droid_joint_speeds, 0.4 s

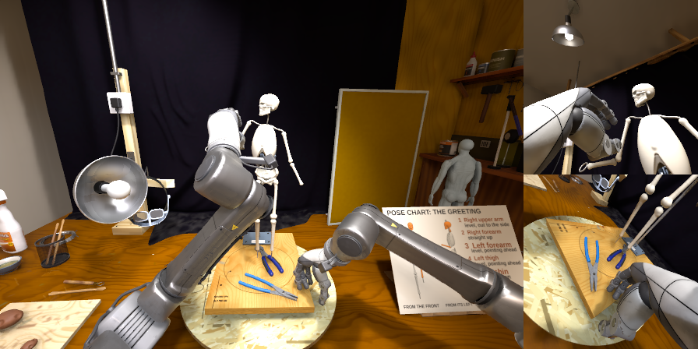R joints 59 52 -41 101 -112 78 -159, 614 -136 86, -8 -3 -100, 85 51 -8, 52, tips 13 18 134, 26 90 136, 6 83 136, -11 84 131. L joints 66 14 -26 106 -34 -72 64, 709 63 505, 97 -10 -20, -23 -29 -93, 26, tips 15 -29 134, 25 -72 136, 6 -71 135, -11 -72 131. Torso joints 555. Base. Head 0 15. Camera 144 1 543, 97 0 -26, 0 -100 0

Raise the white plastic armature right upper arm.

[-0.01, 0.00, 0.00, 0.00, 0.00, 0.00, 0.00, 0.64, 0.000, 0.000, 0.000, -0.001, -0.013, -0.003, 0.000, 0.000, 0.000, 0.000, 0.000, 0.000, 0.03, 0.00, -0.02, -0.39, -0.11, 0.26, 0.22, 0.75, 0.000, 0.000, 0.000, 0.000, 0.000, 0.000, 0.000, 0.000, 0.000, 0.000, 0.000, 0.000, 0.004, 0.000, 0.000, 0.000, 0.00, 0.00]
